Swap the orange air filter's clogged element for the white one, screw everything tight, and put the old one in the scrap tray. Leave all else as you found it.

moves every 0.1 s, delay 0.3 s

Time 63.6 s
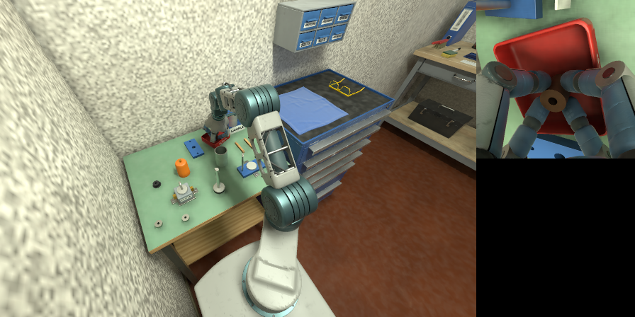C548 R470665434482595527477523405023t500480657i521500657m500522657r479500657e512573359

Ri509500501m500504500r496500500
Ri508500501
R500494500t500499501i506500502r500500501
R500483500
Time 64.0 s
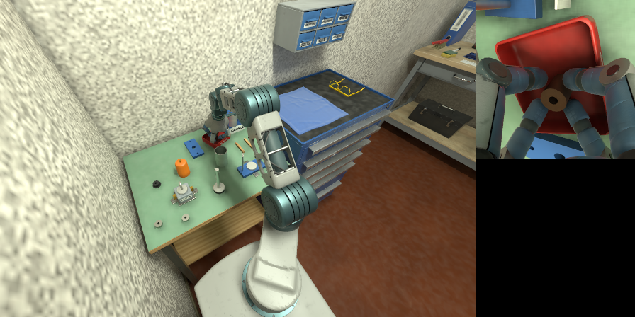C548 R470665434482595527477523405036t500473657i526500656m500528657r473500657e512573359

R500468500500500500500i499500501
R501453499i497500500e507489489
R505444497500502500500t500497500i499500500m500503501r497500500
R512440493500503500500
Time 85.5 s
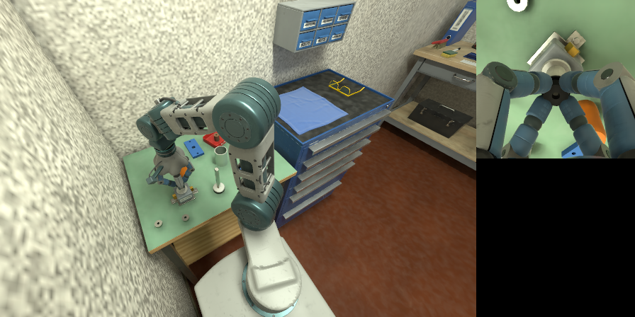C548 R446646350500600500470500595018t500482656i519500656m500519656r481500656e504551319

R499501500500555500500i467499477m501466476r532499478
R499501500500555500500i467499477m501466476r531499478
R499501500500555500500i467499477m501466476r531499478
R499501500500556500500i467499478m501466476r532499479
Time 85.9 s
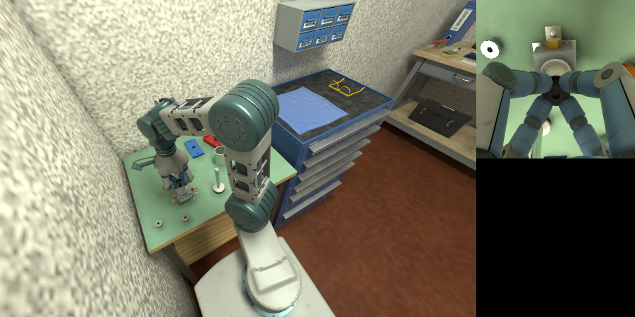C548 R446646350500600500549500587018t500482656i519500656m500519656r482500656e502551317

R499501500500554500500i467499478m501466476r531499479
R499501500500546500500t500519490i467499478m501466476r531499479
R499501500500536501500t500514492i474499484m501473483r524499485e498500498
R499501500500519500500t500505498i491500496m500490496r509500496
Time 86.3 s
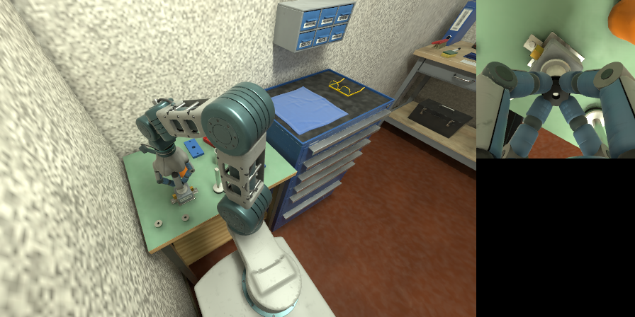C548 R446646350501600500597499524018t500482656i519500656m500519656r482500656e500551314

Rt500499500i501500500m500501500r499500500
R499501500500497500500t500497500i503500500m500503500r497500500
R499501500500491501500t500495500i505500500m500505500r495500500
R500501500500481501500t500492501i507500500m500506500r493500500
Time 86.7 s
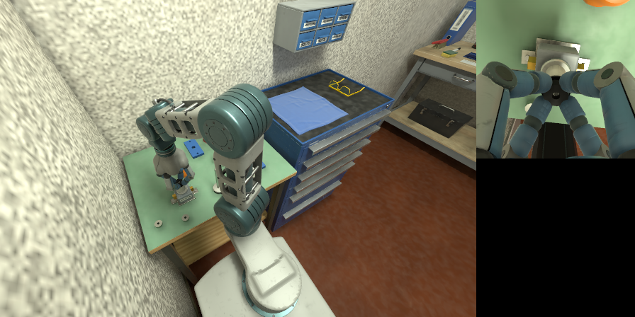C548 R445646350501600500600499491020t500481656i520500657m500520657r480500657e499551313

R500500500500471500500i507500500m500507500
R500500501500460500500t500496501i504500501r496500501
R500500500500451500500m500502501
R501500500500447500500
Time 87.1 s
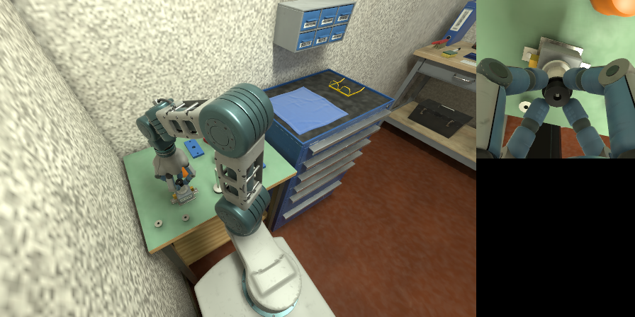C548 R445647350500600500599500517034t500474657i526500657m500527657r474500657e500551314

R501499500500446500500m500499500
R500500500500446500500
R500500500500446500500
R500500500500446500500
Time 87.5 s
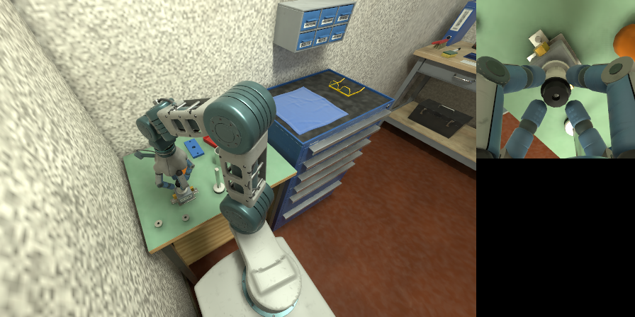C548 R445646350500600500560500580037t500472657i528500658m500529658r472500657e501551316

R500500500500446500500
R500500500500446500500
R500499500500446500500
R500499500500446500500
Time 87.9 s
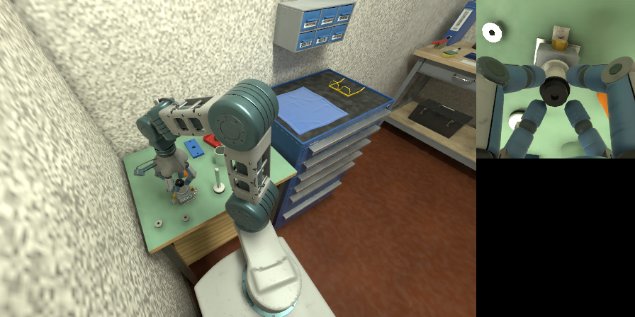C548 R445647350500600500484500599037t500472657i528500658m500528657r472500657e503551318

R500500500500446499500
R500500501500447499500
R500500500500447500500
R501500500500446500500
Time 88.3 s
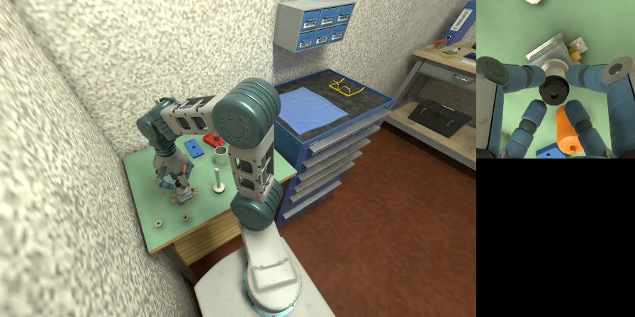C548 R445646350500600500418500557037t500472657i528500658m500528657r472500657e504552320

R500500500500446500500
R500500500500446500500
R500500500500446500500
R500500500500446500500
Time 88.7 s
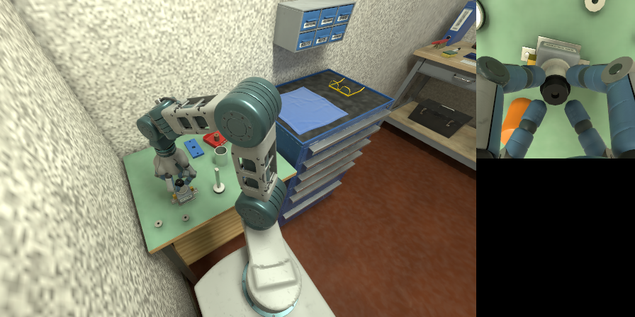C548 R445646350500600500402500481037t500472657i528500658m500528657r472500657e505552321

R500500500500446500500
R500499500500446500500
R501499500500448500500t500505500i493500500m500495500r506500500
R500500500500455500500t500511500i487500500m500489500r512500500
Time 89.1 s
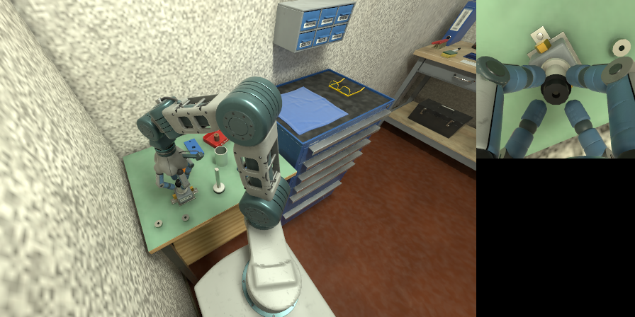C548 R445646350500600500445500416037t500472657i528500658m500528657r472500657e505552322

R500500500501465500500t500512500m500489500r512500500
R500500500501481500500t500502499i495500498m500496499r504500498
R500500500500494500500t500507495i485500491m500488493r513500492
Rt500515489i473500482m500475484r525500483
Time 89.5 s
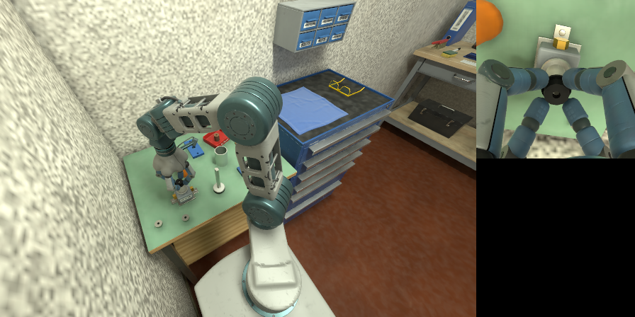C548 R446646350500600500508500400022t500480658i521500659m500521658r480500658e506553323

Rt500515492i475500485m500478487r523500486
Rt500513493
hold
hold
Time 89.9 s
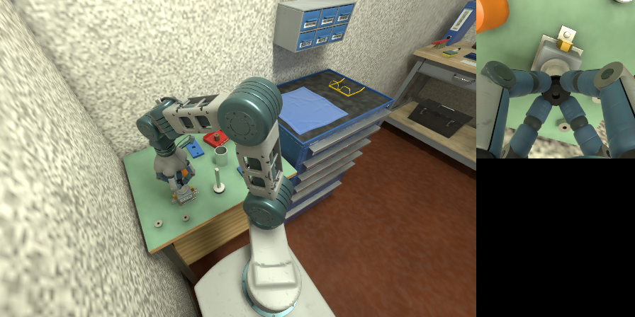C548 R446646350500600500514500401019t500481656i519500657m500519656r481500656e506553323

R500497500
hold
Rt500514493i475500485m500477487r523500486
Rt500516491i471500482m500474484r527500483
Rt500518490i468500479m500471481r530500481
R500497500500507500500t500519489i467500477m500470479r531500479
R500497500500520500500
R500497500501534500500
R500497500501546500500e502500500
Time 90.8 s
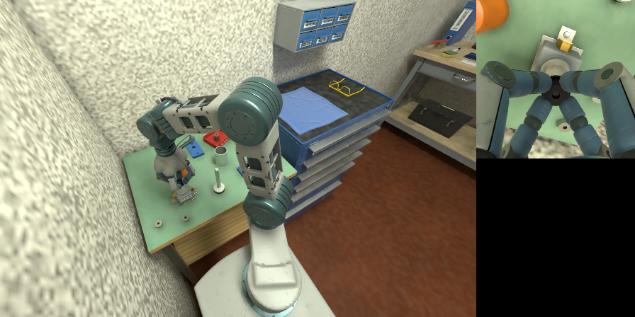C548 R446646350500600500510500400019t500481656i519500657m500519656r482500656e506553323

R499497500500552501500
R500497500500554501500
R499497500500555500500
R499497500500556500500
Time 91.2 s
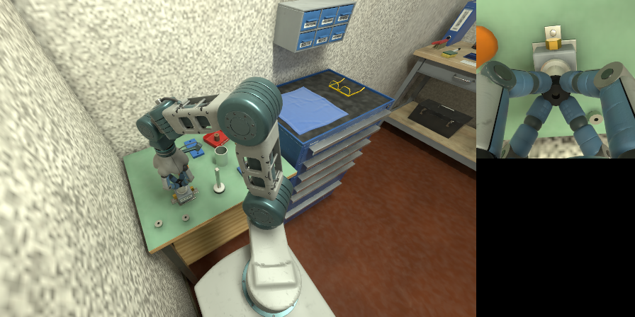C548 R446647350500600500450500413019t500481655i519500657m500519656r482500656e506553323

R499497500500555500500
R499497500500555500500
R499497500500555500500
R499497500500555500500
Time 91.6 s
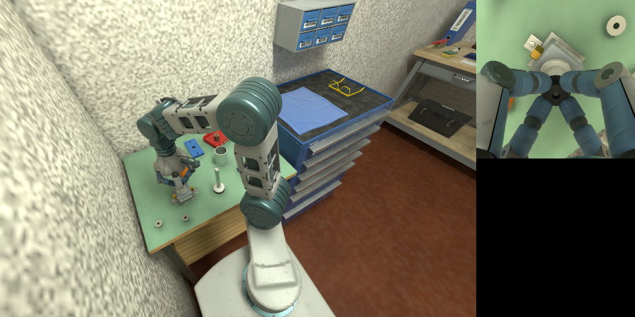C548 R446647350500600500403500477019t500481655i519500657m500519656r482500656e505552322

R499497500500555500500
R499497500500555500500
R499497500501555500500
R499497500501555500500
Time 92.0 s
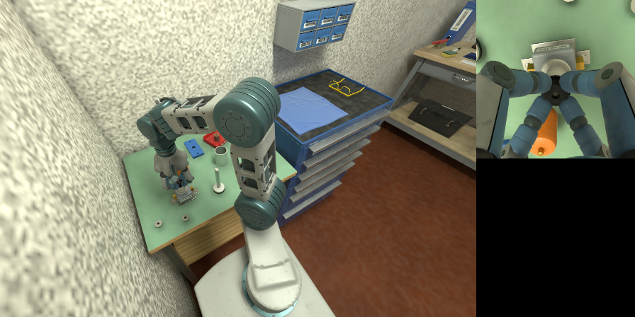C548 R446647350500600500417501555019t500481656i519500657m500519656r481500656e504552320

R499497500500555501500e500500498
R499497500500555501500
R499497500500554500500
R499497500500555500500
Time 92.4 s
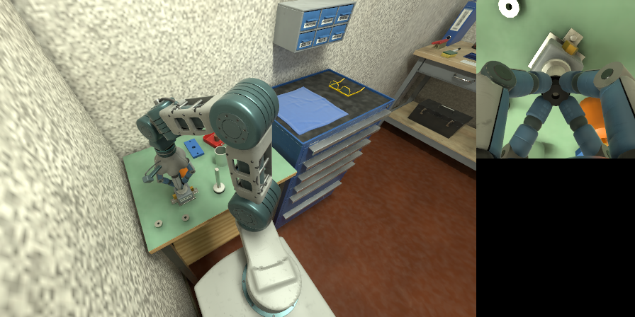C548 R446647350500600500483500599019t500481655i519500656m500519656r481500656e503551319

R499497501501555500500i468499478m500470480r531499479
R499497501501555500500i468499478r531499479
R499497501500555500500i468499478r531499479
R499497501500555501500i468499478r531499478
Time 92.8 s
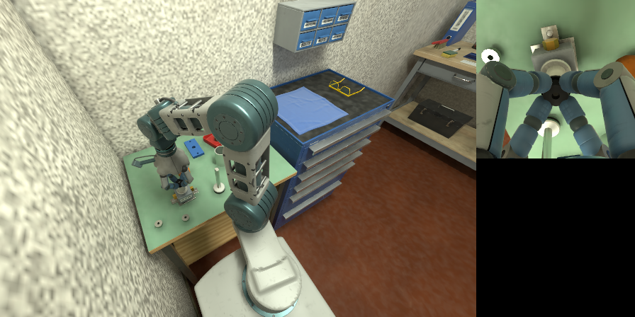C548 R446647350500600500560500580019t500481655i519500656m500519656r481500656e502551317

R499497500501550500500i468499478r531499478e498500495
R499497500501541500500i468499478r531499478
R499497501500527500500t500510495i482499490m500484491r517499491
Rt500499500i499500500m500499500r500500501
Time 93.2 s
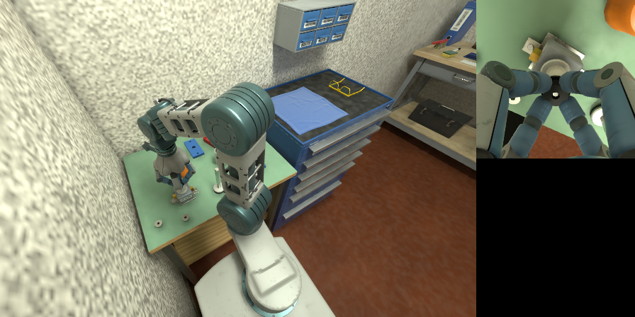C548 R446647350500600500599500514019t500481655i519500657m500519656r482500656e500551314

R499497501500500500500t500498500i502500500m500502500r498500500
R500498501500495501500t500496500i504500500m500504500r496500500
R500499500500487500500t500496500i504500499r497500499
R500500500500477500500t500498500
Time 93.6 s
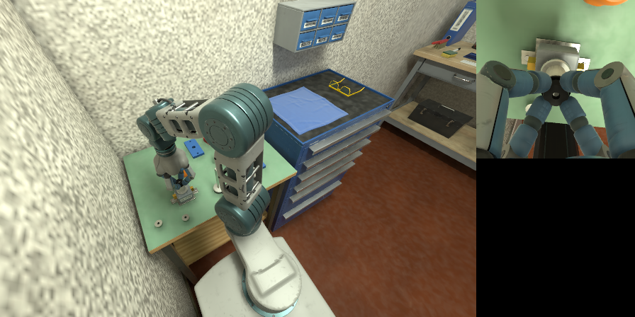C548 R446646350500600500600500491023t500480656i521500657m500521657r479500657e499551314

R500500500500465500500t500499500
R500500500500455500500
R501500500500449500500
R501500500500447500500i501500500r499500500
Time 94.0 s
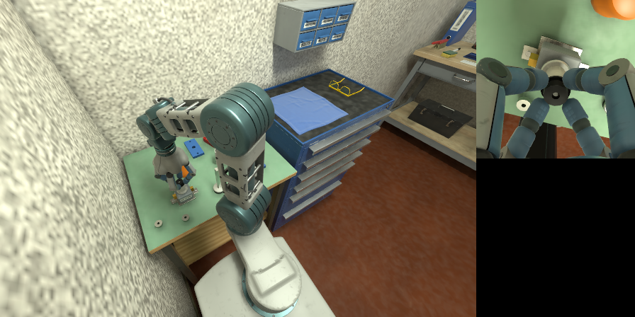C548 R445646351500600500597500523029t500476656i524500656m500524656r476500657e500551315

R500500499500446500500t500498501i502500501m500502501r497500501
R500500499500446500500t500497502i503500501m500503501
R500500500500446500500t500496502r497500501
R500500500500446500500m500503501
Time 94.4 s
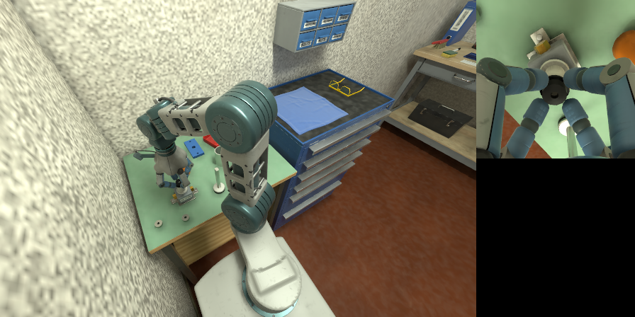C548 R445646350500600500553500585029t500476656i525500656m500524656r475500657e502551317

R500500500500446500500
R500500500500447500500
R500500500500447500500
R500500500500446499500i501500500
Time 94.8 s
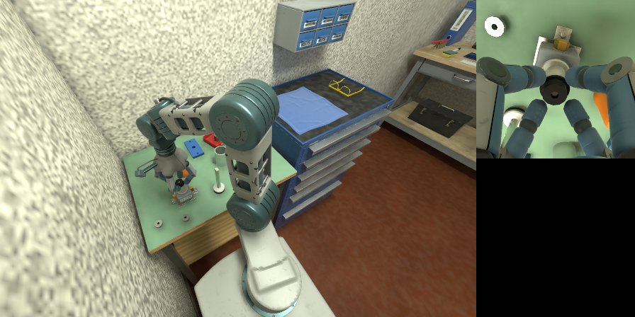C548 R445646350500600500476500597036t500473658i527500657m500527657r473500657e503551319

R500500500500446499500
R500499500500447500500
R501500500499447500500
R500500500500446500500
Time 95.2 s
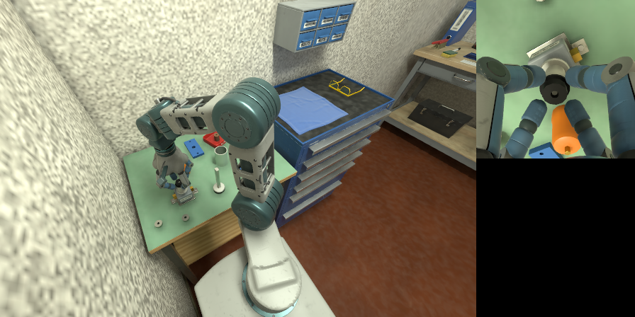C548 R445646350500600500414500551036t500472658i528500657m500528658r473500657e504552320

R500500500500446500500
R500499500500447500500
R501500500500447500500
R500500500500446500500
